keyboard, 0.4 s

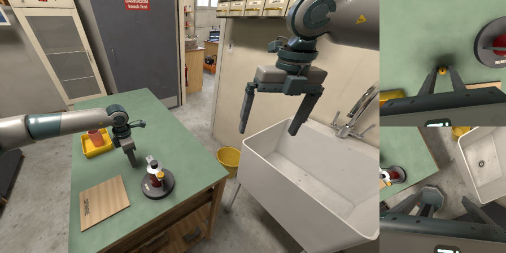R 218 256 330, 0 100 0, 100 0 -7, 128. L -273 559 469, 0 100 0, 56 -1 -83, 40. Base. Camera 1436, 0 60 80, 100 0 0

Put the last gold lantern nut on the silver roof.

L> f1 j1 x21
